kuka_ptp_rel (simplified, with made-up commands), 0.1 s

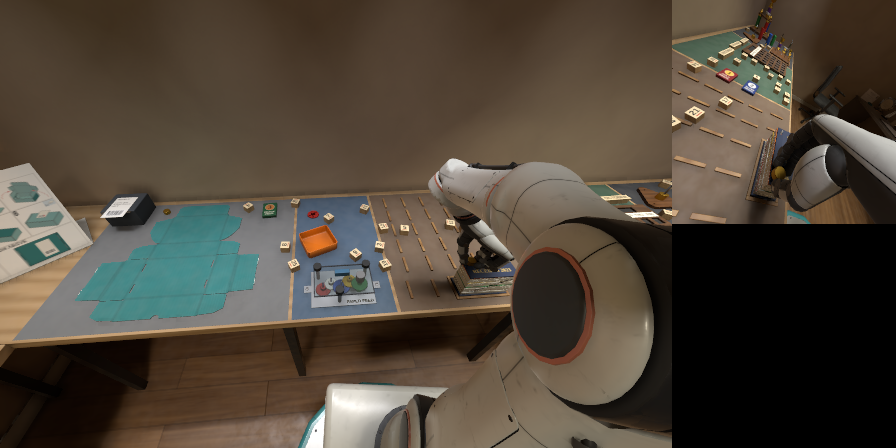R joints 10 -2 121 -63 76 87, 467 -206 878, 2 0 -100, -14 -99 -1, 14, tips 20 48 177, 34 85 178, 9 81 176, -14 58 83, -30 58 75. Torso joints 362. Base. Camera 22 159 1433, 72 2 -69, 3 -100 0

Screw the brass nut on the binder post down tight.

PTP_REL {A1 0.56, A2 4.22, A3 -5.13, A4 0.25, A5 8.65, A6 4.09}
GRIP(0.3)
